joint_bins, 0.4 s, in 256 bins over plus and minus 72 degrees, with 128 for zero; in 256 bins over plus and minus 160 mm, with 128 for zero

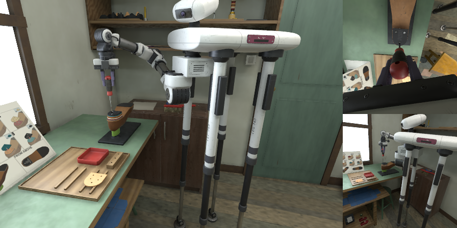R joints 89 112 -60 116 -55 105 139, 564 -137 326, -1 1 -100, -98 19 1, 31. Torso joints 657. Base. Camera 567 874 521, -30 -89 -35, -95 31 2

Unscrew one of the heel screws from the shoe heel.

125 122 131 129 125 134 56 50 127 128 128 128
